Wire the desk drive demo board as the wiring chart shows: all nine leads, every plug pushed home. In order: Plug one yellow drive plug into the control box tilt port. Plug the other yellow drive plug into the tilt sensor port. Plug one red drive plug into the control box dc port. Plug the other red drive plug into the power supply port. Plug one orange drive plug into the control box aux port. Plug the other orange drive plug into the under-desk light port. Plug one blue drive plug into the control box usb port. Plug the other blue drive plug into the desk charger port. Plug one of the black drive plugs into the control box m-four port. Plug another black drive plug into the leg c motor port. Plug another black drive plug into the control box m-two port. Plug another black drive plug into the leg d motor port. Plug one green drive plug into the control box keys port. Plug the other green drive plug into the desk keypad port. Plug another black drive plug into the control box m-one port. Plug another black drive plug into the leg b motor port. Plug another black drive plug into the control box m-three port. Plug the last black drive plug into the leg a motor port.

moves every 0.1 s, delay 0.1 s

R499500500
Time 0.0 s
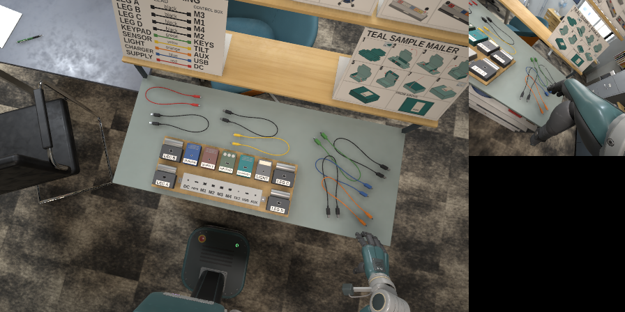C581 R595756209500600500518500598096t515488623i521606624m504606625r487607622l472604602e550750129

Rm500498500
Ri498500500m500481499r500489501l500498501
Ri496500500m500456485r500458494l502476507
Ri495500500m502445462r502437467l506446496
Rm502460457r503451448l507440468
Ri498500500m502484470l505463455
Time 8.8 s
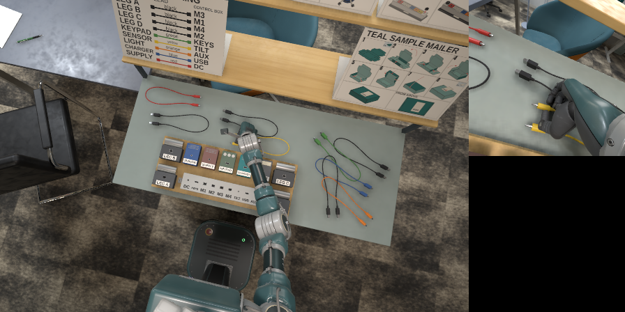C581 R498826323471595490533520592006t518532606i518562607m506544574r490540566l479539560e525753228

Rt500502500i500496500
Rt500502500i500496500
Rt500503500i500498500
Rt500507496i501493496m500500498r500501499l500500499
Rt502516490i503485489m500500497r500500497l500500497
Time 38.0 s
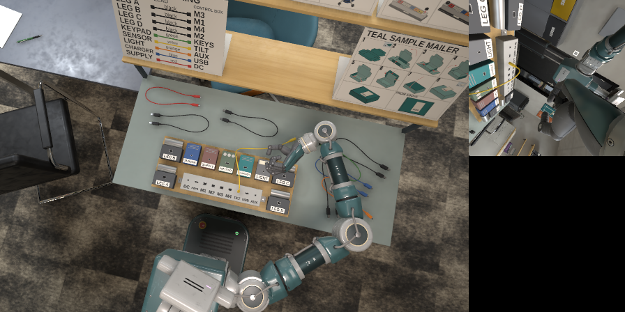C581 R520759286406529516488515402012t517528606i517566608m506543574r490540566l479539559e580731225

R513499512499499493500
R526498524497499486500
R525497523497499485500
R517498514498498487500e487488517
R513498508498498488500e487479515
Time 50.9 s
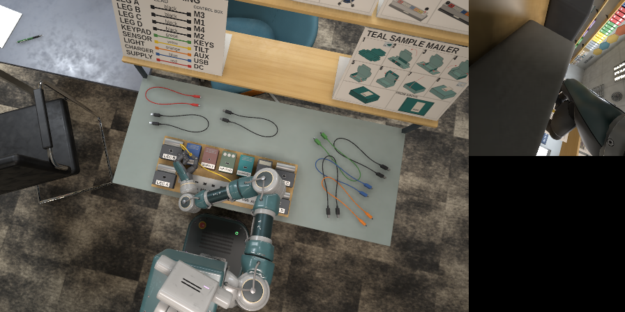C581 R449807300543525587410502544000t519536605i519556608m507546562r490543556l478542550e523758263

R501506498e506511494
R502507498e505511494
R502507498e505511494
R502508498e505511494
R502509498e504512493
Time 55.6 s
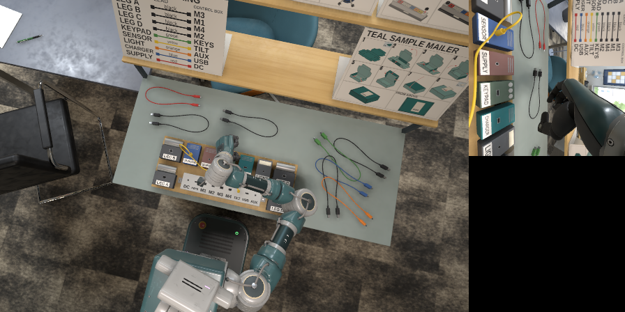C581 R495781299555582512457516589012t517528606i517566608m507544574r490540566l478539560e551767246

R505500502
hold
hold
hold
B500501501
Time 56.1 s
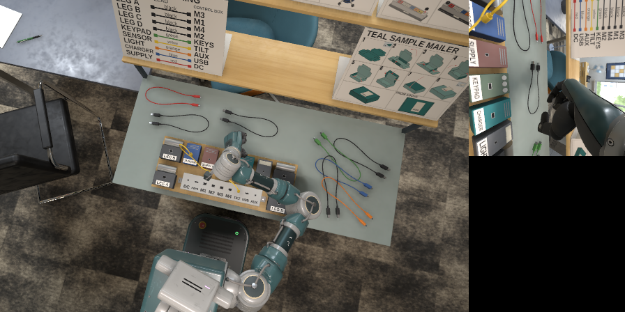C581 R501781302555583508461517591012t517528606i517566608m507544574r490540566l478539560e553766245

B500507505
B500518514
B501531524
B501543534
B500553541
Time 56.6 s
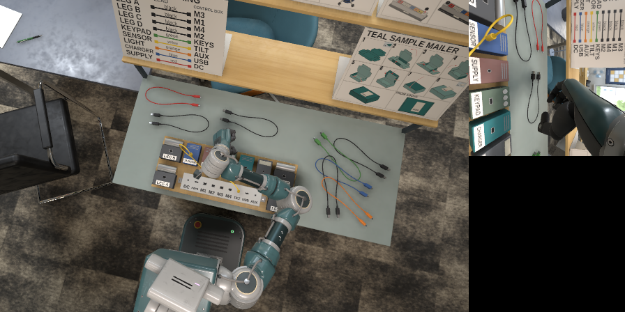C581 R488781306554583510457517589012t517528606i517566608m507544574r490540566l478539560e544766250

B499560547
B499564550
B499564551
B499562549
B499558545
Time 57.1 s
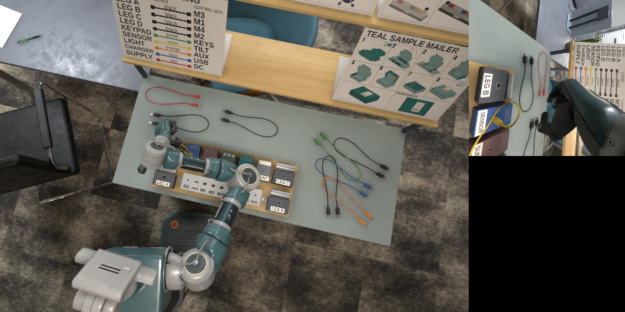C581 R433781314552583520442517580012t517528606i517566608m507544574r490540566l478539560e501766268

B500551539
B500541532
B500529524
B500516514
hold
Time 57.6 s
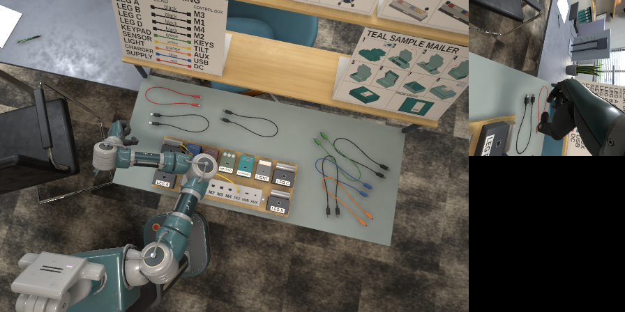C581 R394781313550583526433518572012t517528606i517566608m507544574r490540566l478539560e465766276

hold
hold
hold
hold
R512499512499504502500 B500500500
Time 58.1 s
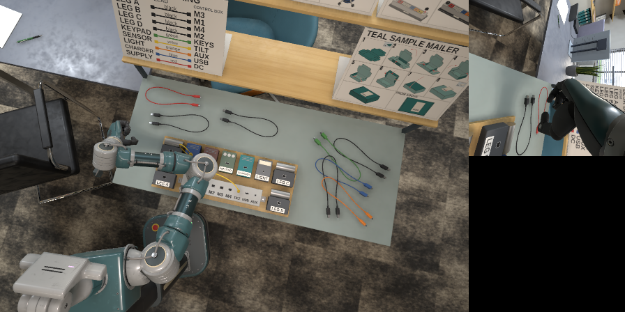C581 R395781313549583526433517572012t517528606i517566608m507544574r490540566l478539560e463766277

R530499527498509505500
R543499538497515508500
R545499540497518511500
R545499541497521513500
R545499541498522513500
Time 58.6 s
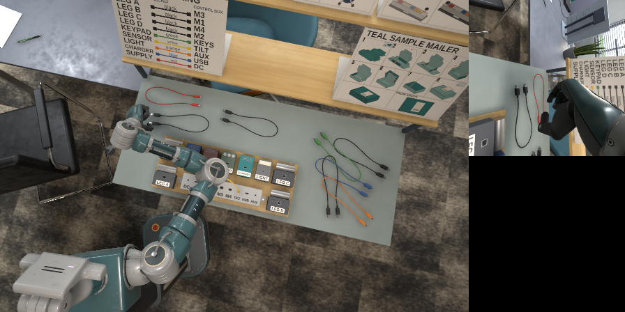C581 R413781329542590511449513585012t517528606i517566608m507544574r490540566l478539560e473765273

R546498541499524514500
R547499540500525515500
R547504539502525515500
R545511536503524514500e510501493
R537527529504522512500
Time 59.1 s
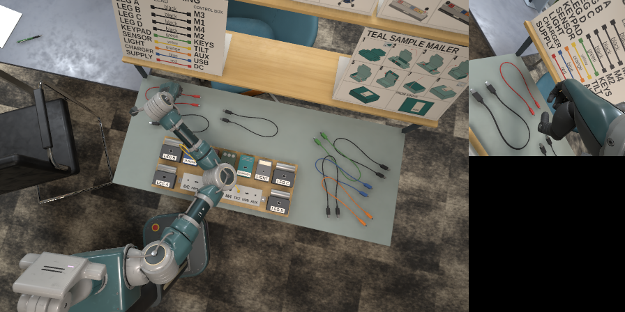C581 R436782350518598497487505599012t517528606i517566608m507544574r490540566l478539560e480765269

R527542520504520511500
R515554511504515508500
R506555505503510506500
R500550502502505503500
R499539501
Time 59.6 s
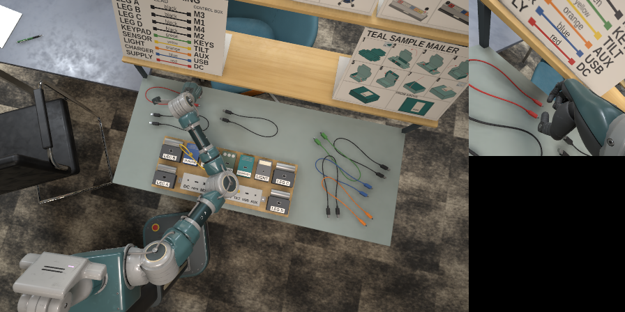C581 R447803358501600499514501599012t517528606i517566608m507544574r490540566l478539560e481773263

R498522500
R499508499
hold
R499499498
R500501498
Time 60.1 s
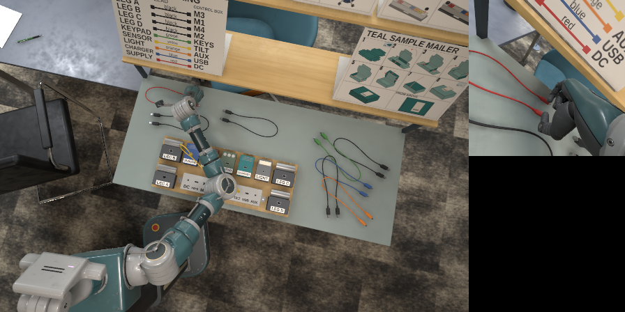C581 R446814359500600500515500599012t517528606i517566608m507544574r490540566l478539560e480777261

R503510498
R507520497500501500500
R506525497
R502524498
R498517499
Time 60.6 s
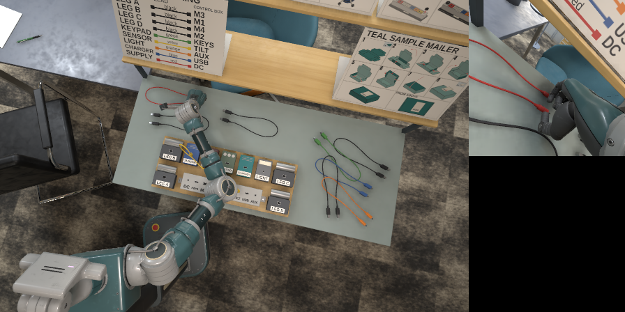C581 R449822359500600500516500599012t517528606i517566608m507544574r490540566l478539560e480780259

R498509499
R499503499i500501500
hold
hold
R499499498
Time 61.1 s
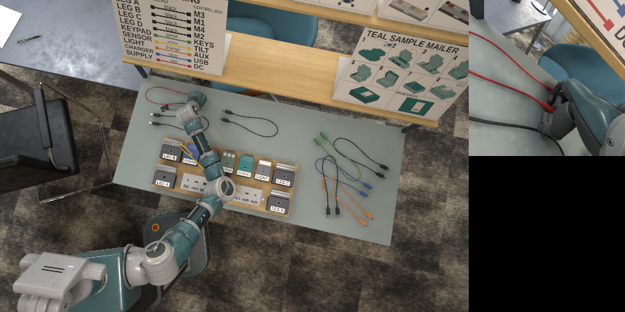C581 R449826359500600500516500599012t517528606i518566608m507544574r490540566l478539560e479781258

hold
R500500499
R500501499
hold
hold
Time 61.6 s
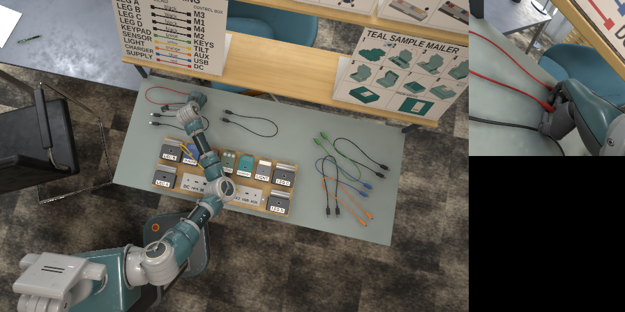C581 R449827359500600500516500599012t517528606i518566607m507544574r490540566l478539560e479781258

Rt500503500i500498501
Rt500505500i500496501
Ri500495500
R499500499i501495500
Rt500502500i500495500
Ri500495500
